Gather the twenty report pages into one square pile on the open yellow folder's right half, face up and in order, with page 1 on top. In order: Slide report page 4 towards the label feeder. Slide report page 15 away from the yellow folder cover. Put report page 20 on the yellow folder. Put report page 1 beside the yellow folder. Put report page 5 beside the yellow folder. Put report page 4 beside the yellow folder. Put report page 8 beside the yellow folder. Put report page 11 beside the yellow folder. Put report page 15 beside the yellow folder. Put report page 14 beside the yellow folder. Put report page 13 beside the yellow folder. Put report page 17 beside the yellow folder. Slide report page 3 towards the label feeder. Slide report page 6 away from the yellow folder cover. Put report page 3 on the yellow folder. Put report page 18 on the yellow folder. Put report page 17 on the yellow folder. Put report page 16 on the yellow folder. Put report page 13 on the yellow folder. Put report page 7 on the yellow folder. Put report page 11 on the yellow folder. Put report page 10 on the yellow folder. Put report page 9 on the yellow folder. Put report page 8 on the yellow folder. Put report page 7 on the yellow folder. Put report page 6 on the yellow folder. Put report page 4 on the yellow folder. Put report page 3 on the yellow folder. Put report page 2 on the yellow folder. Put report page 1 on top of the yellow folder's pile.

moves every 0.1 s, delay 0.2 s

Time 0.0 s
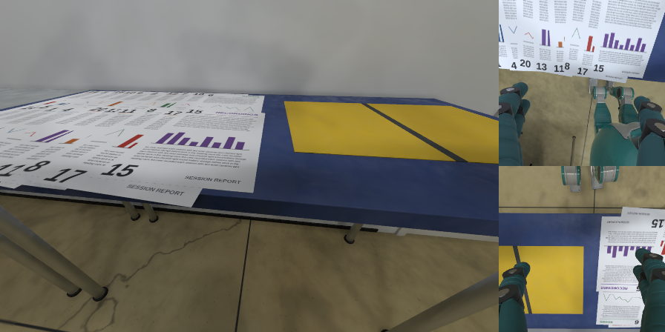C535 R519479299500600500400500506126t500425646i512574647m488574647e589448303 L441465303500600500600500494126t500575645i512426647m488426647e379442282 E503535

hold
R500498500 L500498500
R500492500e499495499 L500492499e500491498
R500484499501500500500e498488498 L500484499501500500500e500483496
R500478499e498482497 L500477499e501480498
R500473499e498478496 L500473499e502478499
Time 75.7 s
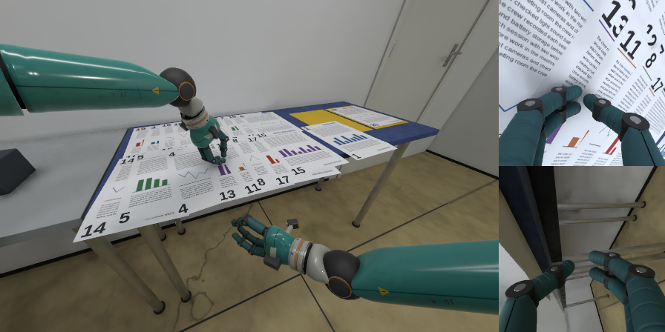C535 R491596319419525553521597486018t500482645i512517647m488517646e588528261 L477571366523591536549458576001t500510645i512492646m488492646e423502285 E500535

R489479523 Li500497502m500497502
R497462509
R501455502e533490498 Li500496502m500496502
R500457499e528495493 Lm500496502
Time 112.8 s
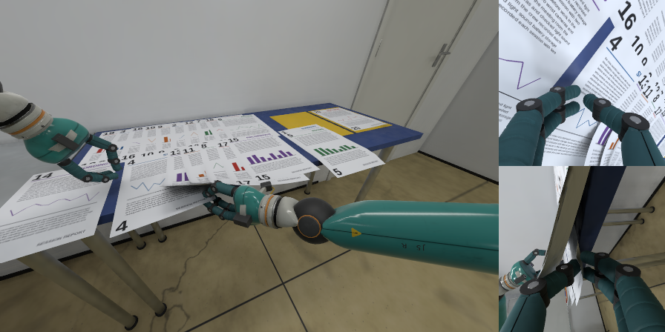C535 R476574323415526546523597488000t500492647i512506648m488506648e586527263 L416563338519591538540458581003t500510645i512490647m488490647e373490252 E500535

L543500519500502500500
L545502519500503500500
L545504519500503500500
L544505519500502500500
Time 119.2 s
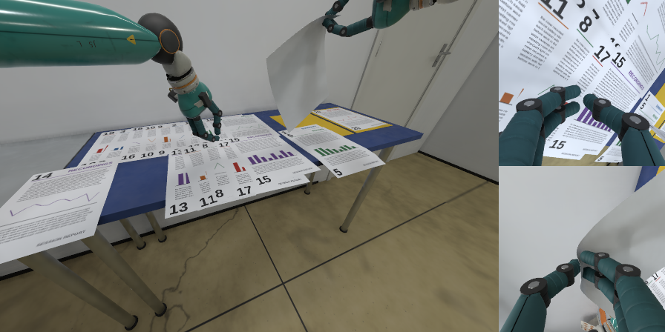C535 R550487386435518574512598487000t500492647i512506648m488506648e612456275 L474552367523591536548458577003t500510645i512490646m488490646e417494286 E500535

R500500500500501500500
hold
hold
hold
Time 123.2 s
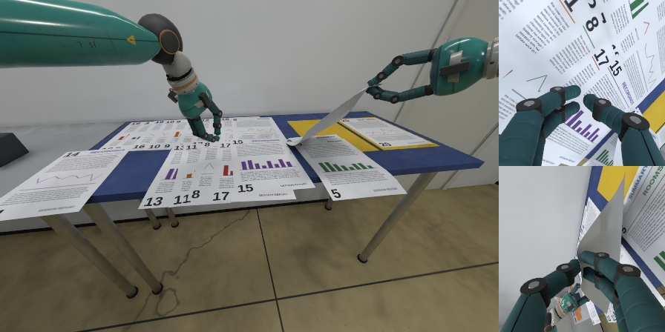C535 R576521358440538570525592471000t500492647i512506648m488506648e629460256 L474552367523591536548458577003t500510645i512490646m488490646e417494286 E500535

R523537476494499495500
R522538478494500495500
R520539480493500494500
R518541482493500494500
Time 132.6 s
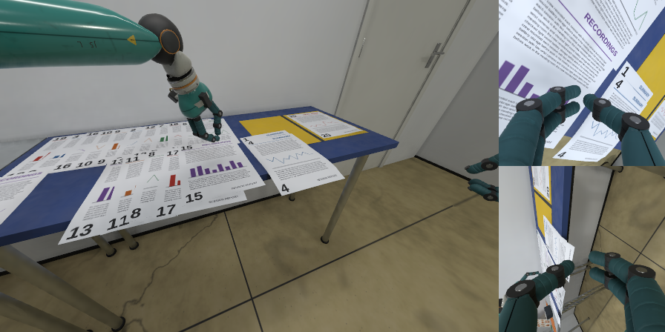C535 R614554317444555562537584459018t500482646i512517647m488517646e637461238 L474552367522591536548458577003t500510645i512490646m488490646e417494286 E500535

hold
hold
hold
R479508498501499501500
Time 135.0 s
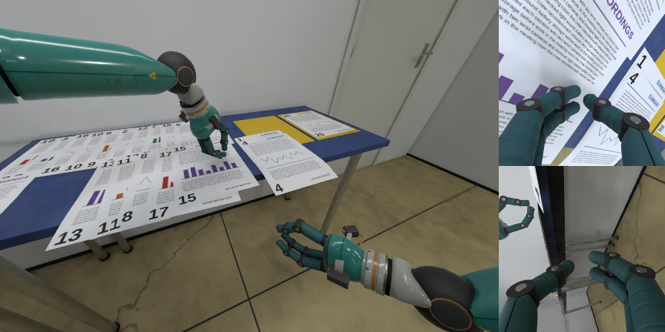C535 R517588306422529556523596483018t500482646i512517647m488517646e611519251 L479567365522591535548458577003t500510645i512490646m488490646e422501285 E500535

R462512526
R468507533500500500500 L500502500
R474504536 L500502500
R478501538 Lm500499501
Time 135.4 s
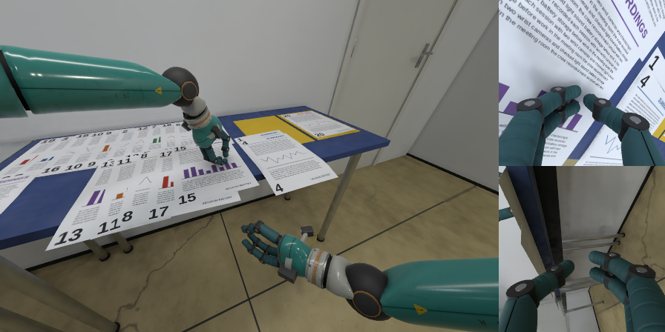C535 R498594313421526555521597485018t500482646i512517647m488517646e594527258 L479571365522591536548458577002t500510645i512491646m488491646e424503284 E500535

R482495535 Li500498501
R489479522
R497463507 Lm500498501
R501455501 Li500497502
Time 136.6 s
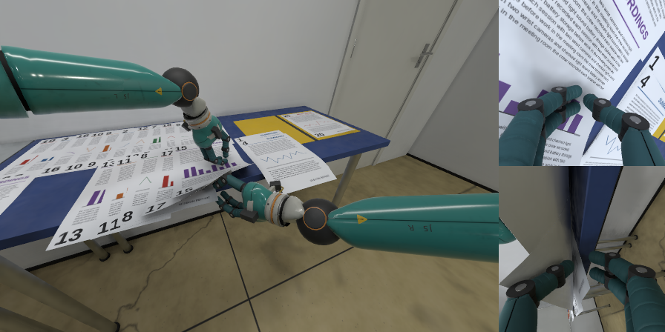C535 R481574327420526555521597485018t500482646i512517647m488517646e587524266 L479571365522591536548458577002t500510645i512492646m488491646e424503284 E500535

Li500495502
Li500495502m500497501
R500500500 Lm500496501
hold
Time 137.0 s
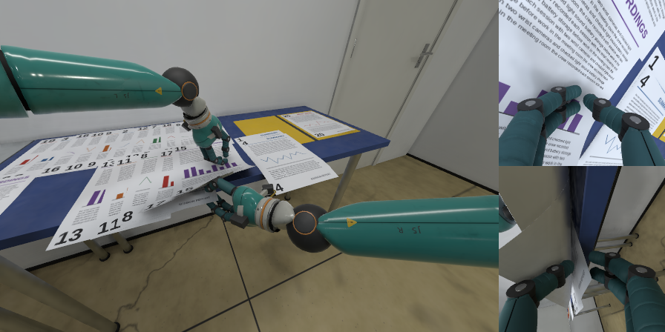C535 R477574325420526555521597485018t500482646i512517647m488517646e585525266 L479571366523591536548458577002t500510645i512491646m488491647e424503284 E500535

Li500494502
hold
Rt500506500i500495500m500495500
hold
Rt500506500i500495500
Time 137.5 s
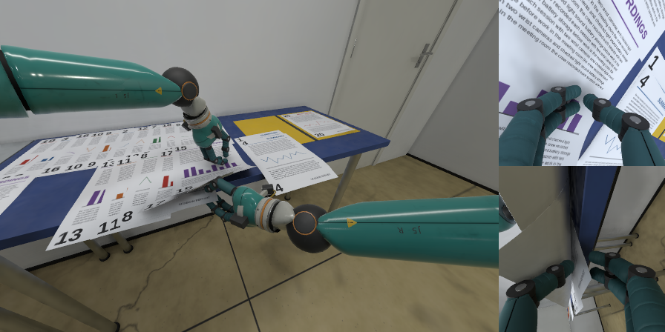C535 R477574325420526555521597485018t500482646i512517647m488517646e585525266 L479571366523591536548457577003t500510645i512491647m488491647e424503284 E500535

Rt500506500i500495500m500495500
Rt500506500i500495500m500495500
Rt500506500i500495500m500495500
Rt500506500i500495500m500495500 Li500494502
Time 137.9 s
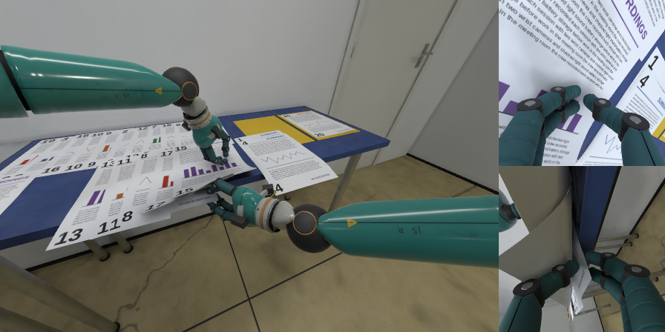C535 R477574325420526555521597485006t500489646i512511647m488512647e585525266 L479571366523591536548457577003t500510645i512491647m488490647e424503285 E500535

Rt500506500i500495500m500495500
Rt500506499i500494500m500494500
Rt500503498i500493499m500493499
Rt500506497i500496498m500496498
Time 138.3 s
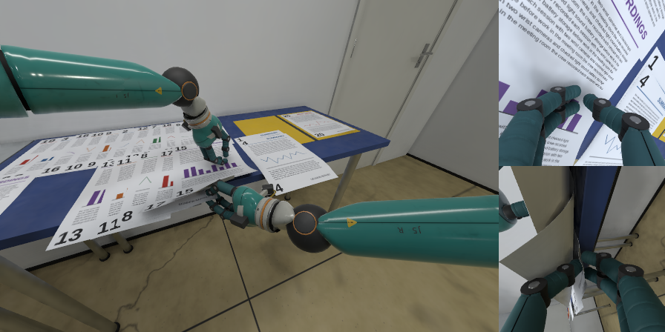C535 R477574325420526555521597485000t500493647i512507648m488508647e585525266 L479571366523590536548457577003t500510645i512491647m488490647e424503285 E500535

Rt500509496i500495497m500495497
R503495493
R508487479t500509497
R512482466
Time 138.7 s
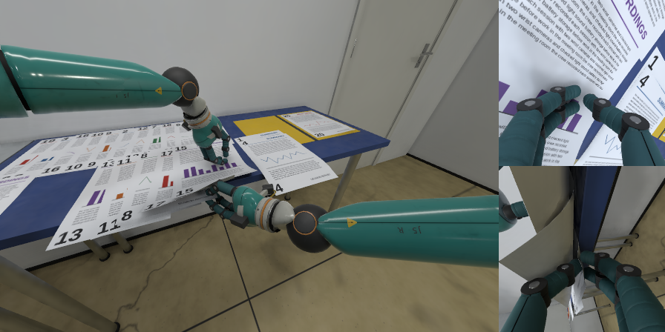C535 R477574325420526555521597485000t500493647i512507648m488507648e585525266 L479571366523590536548457577003t500510645i512491647m488490647e424503284 E500535

R515481457501500501500
R517482453501500502500
R517484451501500502500
R517485450502500502500e525499480
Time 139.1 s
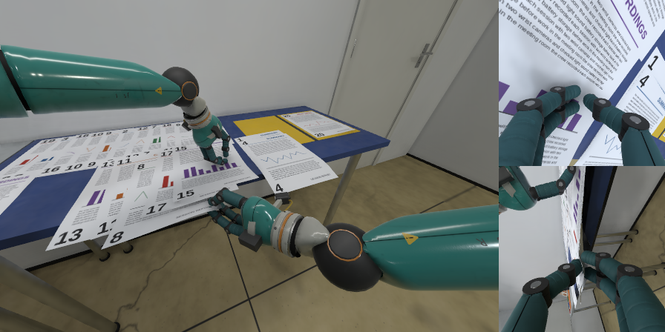C535 R483566308420525555520597486000t500494647i512507648m488508648e595520265 L479571366523590536548457577003t500510645i512490647m488490647e424503284 E500535

R518486450502500502500e524500478
R519487450501500502500e524501474 Lm500498501
R520490450501499503500e524502470
R522491451502499503500e524500468
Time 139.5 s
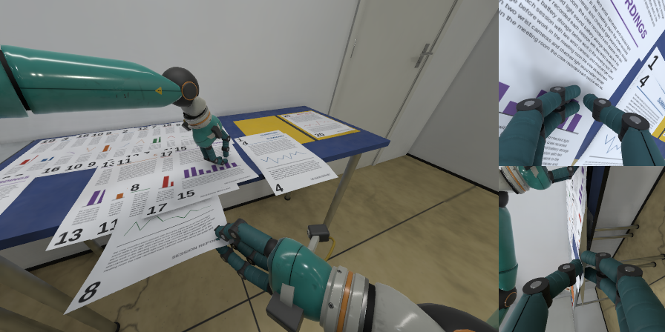C535 R492560286420522556518598487000t500494647i512507648m488508648e607519257 L479571366523590536548457577003t500510645i512490647m488490647e424503284 E500535

R523492452
R526490462
R532488479501499501500
R538485496501499502500
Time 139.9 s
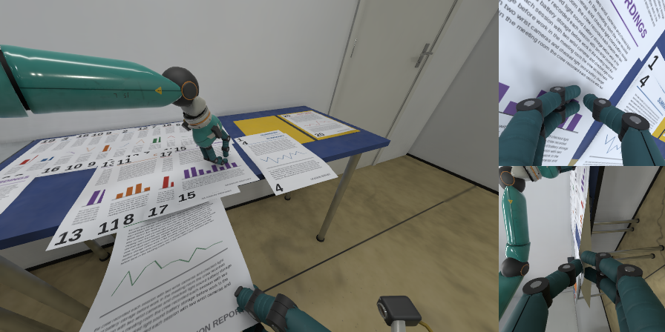C535 R502555265419519556515598489000t500494647i512507648m488508648e618518243 L479571366523591536548457577003t500510645i512490647m488490647e424503285 E500535

R543481510e530451494
R543478520
R541475526500499500500
R538473528
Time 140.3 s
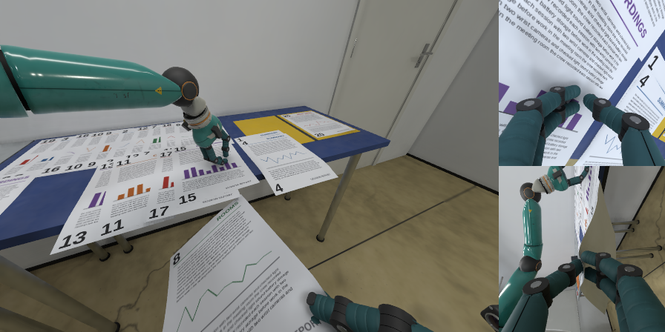C535 R520548265419517556514598490000t500494647i512507648m488508648e631503236 L479571366523590536548457577003t500510645i512490647m488490647e424503285 E500535

R537471529500499501500 Lm500498500
R535469530 L499500499
R533468531 L499494499i500495502
R529466531501501500500 L499483500m500499500
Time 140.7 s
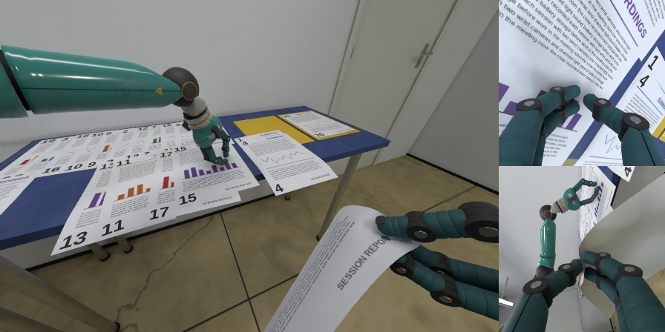C535 R537536277418518554515598490000t500494647i512507648m488508648e639478233 L479571365523591536548458577003t500510645i512490647m488490647e424503284 E500535

R526464531500502500500 L499468501i500500501m500501500
R524462531500503501500 L494463503i500504499m500502500
R523462532500503501500 L488465505
R522463534500503501500 L488475505i500503498
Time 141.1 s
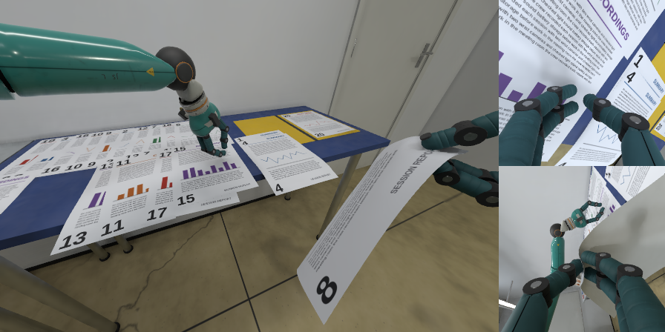C535 R550520291419518556515598490000t500494647i512507648m488508648e640459227 L478561366523590536548457577006t500510645i512486649m488489647e421499285 E500535

R520464535500503501500 L494488503i500502499
R517465538500504501500
R513466541500505500500 L500500500
R510468542500505500500
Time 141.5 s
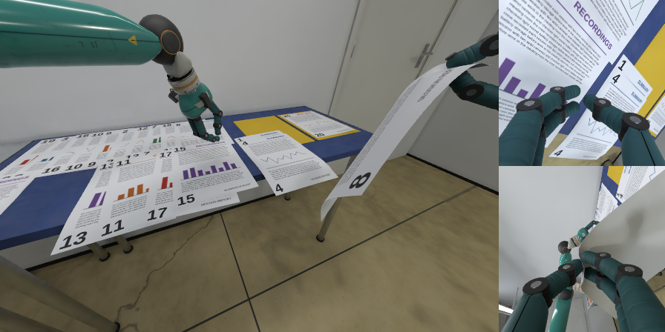C535 R559504307422517560514598490000t500494647i512507648m488508648e639449222 L474552367523591536548458577003t500510645i512490647m488490647e417494286 E500535

R509470544500505501500
R505477546500504501500
R498486548500504500500e495509533
R492493551500504500500e492510539
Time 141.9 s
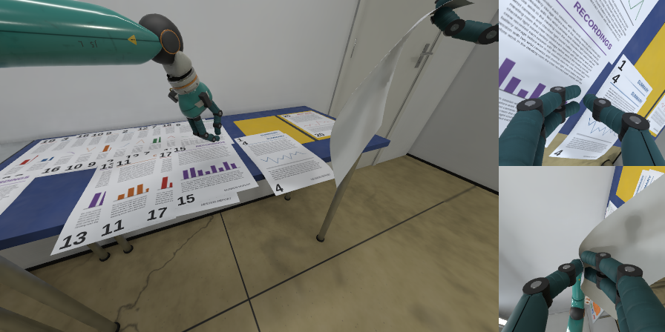C535 R563490326426517565513599489000t500494647i512507648m488508648e638449226 L474552367522591536548458577003t500510645i512491647m488490647e417494286 E500535

R489497553500504500500e488513544
R488501554499504501500
R487500553500504501500
R487500553500504500500
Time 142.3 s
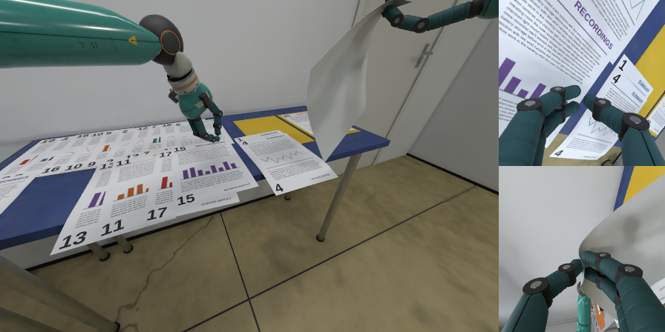C535 R560487349429517569513598488000t500494647i512507648m488508648e635453243 L474552367522591536548458577003t500510645i512491647m488490647e417494286 E500535

R488502553500504500500
R487501554500504500500
R487502554499504500500
R490501541500503500500
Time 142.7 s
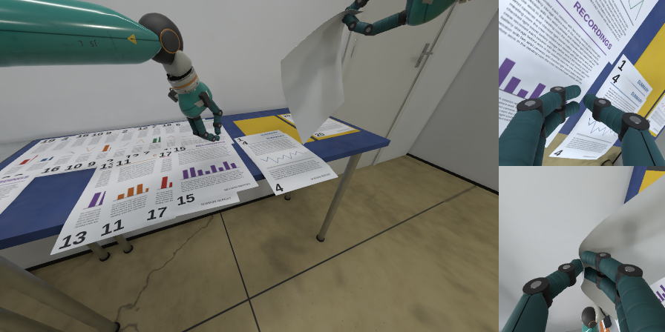C535 R554487373433517572511599488000t500494647i512507648m488508648e624456262 L474552367522591536548458577003t500510645i512491647m488490647e417494286 E500535

R495501519
hold
R502500499500501500500
hold
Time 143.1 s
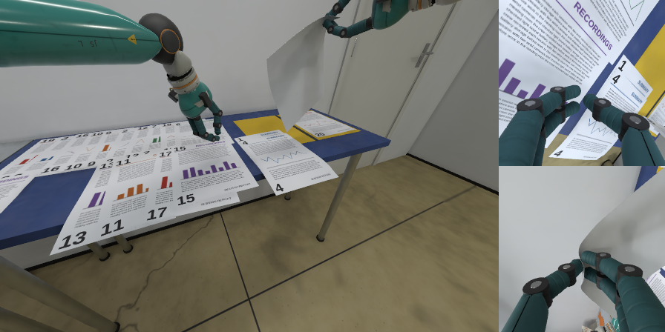C535 R550487387435517574511599487000t500494647i512507648m488508648e612457275 L474552367522591536548458577003t500510645i512491647m488490647e417494286 E500535

hold
hold
R500501500
hold
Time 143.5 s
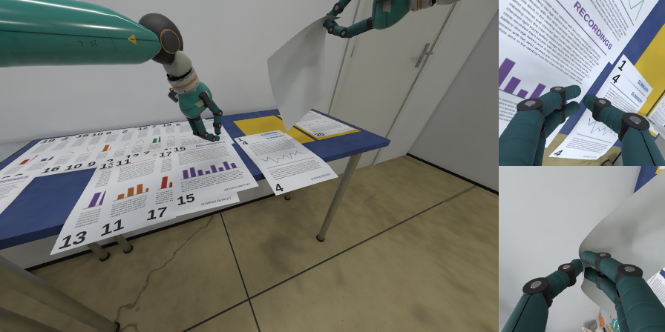C535 R551487387435517574511599487000t500494647i512507648m488508648e612457275 L474552367523591536548458577003t500510645i512491647m488490647e417494286 E500535

hold
L499501500
hold
hold
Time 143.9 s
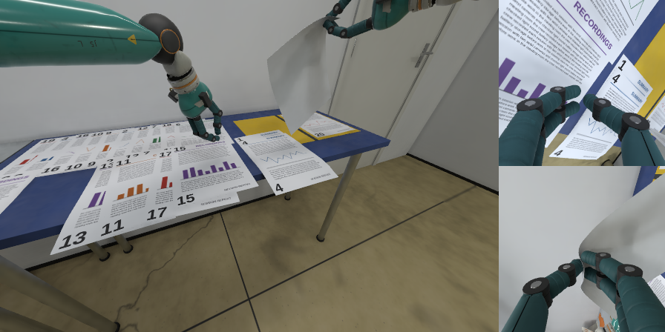C535 R551487387435517574511599487000t500494647i512507648m488508648e612457275 L474552367523591536548458577003t500510645i512491647m488490647e417494286 E500535

hold
hold
hold
hold
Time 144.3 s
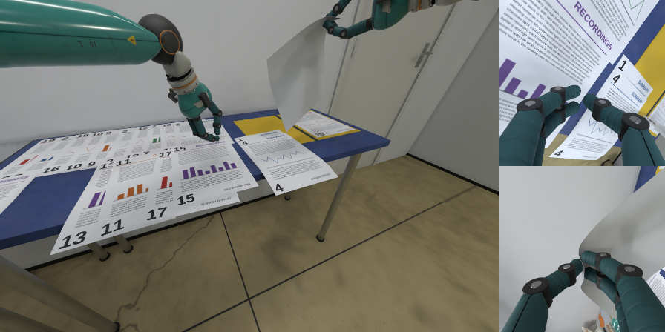C535 R551487387435517574511599487000t500494647i512507648m488508648e612457275 L474552367523591536548458577003t500510645i512491647m488490647e417494286 E500535

hold
hold
hold
B500500502
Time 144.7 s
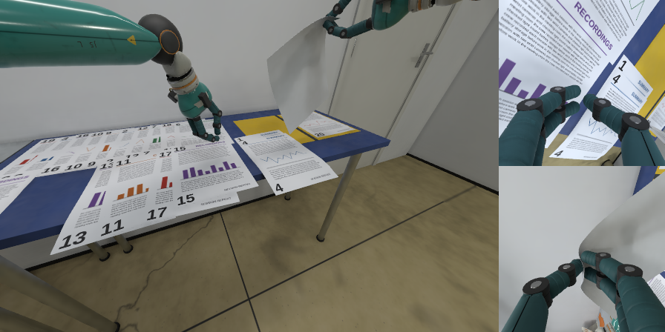C535 R551487387435517574511599487000t500494647i512507648m488508648e612457275 L474552367523591536548458577003t500510645i512491647m488490647e417494286 E500535

B503499512
B507498529
L500501501 B510496546
B512495556
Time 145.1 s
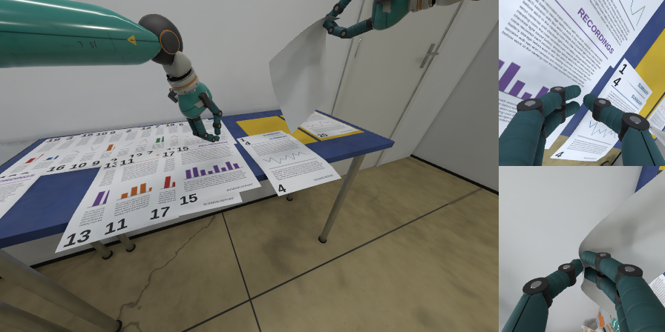C535 R551487387435517574511599487000t500494647i512507648m488508648e613457274 L474552367522591536548458577003t500510645i512491647m488490647e418494287 E500535

B513495557
B512496551
B509497538
B505499521
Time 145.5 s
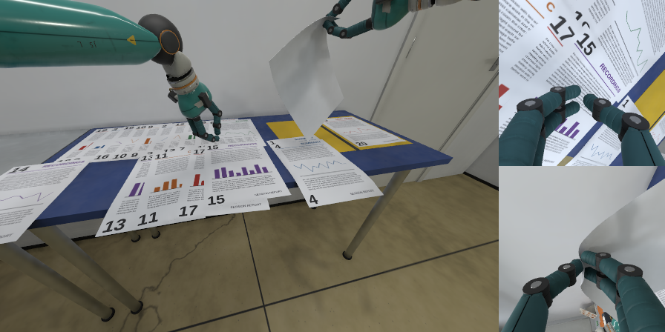C535 R551487387435517574511599487000t500494647i512507648m488508648e613457272 L474552367522591536548458577003t500510645i512491647m488490647e418494287 E500535

hold
hold
hold
hold
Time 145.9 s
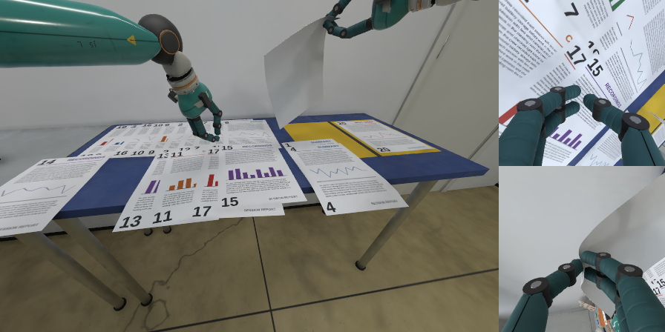C535 R551487387435517574511599487000t500494647i512507648m488508648e612457275 L474552367523591536548458577003t500510645i512491647m488490647e417494286 E500535

hold
hold
hold
hold
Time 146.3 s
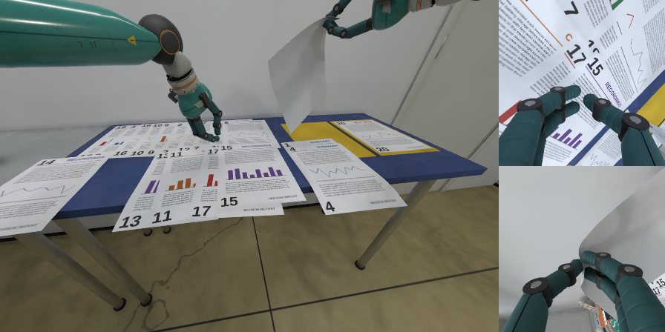C535 R551487387435517574511599487000t500494647i512507648m488508648e612457275 L474552367523591536548458577003t500510645i512491647m488490647e417494286 E500535

hold
R508517491499500499500
R517534481498500498500e516511487
R523538475497500498500e519510483
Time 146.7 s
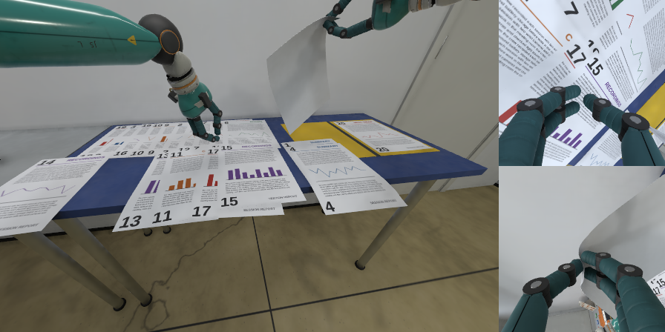C535 R551488386435517574511599487000t500494647i512507648m488508648e612457275 L474552367523591536548458577003t500510645i512491647m488490647e417494286 E500535

R525533473496500497500
R526530472495500496500
R526531472494499495500
R526530472494499495500
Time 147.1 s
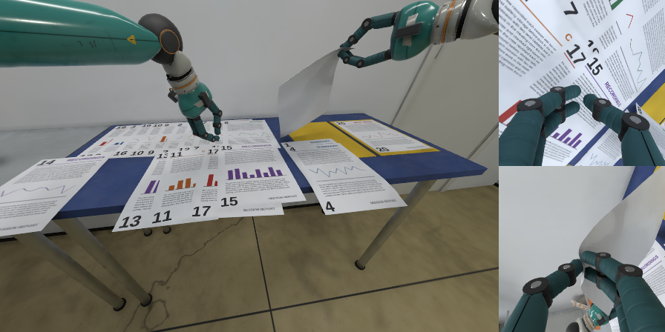C535 R561504375437524573516597482000t500494647i512507648m488508648e620461268 L474552367523591536548458577003t500510645i512491647m488490647e417494286 E500535

R527531471494500495500
R527532471494500495500
R525531473494500495500
R524533474494500495500
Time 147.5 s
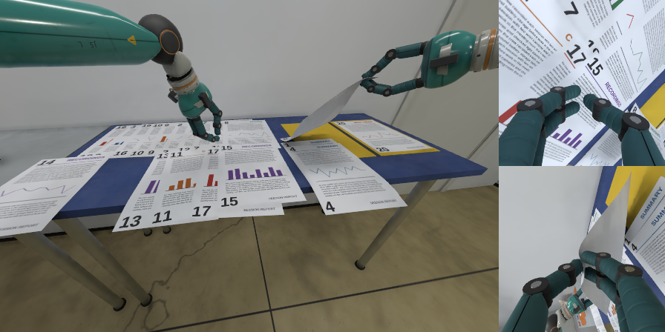C535 R573518362439535571523594473000t500494647i512507648m488508648e627460259 L474552367523591536548458577003t500510645i512491647m488490647e417494286 E500535

R524535475494499495500
R523537477494499494500
R522538478494500494500
R520539480493500494500
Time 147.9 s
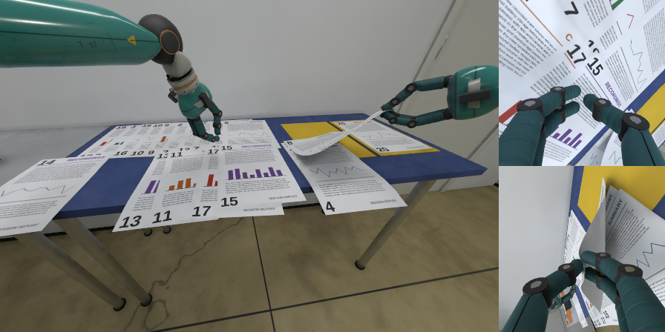C535 R584533351441546567530589465000t500494647i512507648m488508648e630460254 L474552367523591536548458577003t500510645i512491647m488490647e417494286 E500535

R518541482493500494500
R515540485493500494500
R514539486493500494500
R512534489494500494500
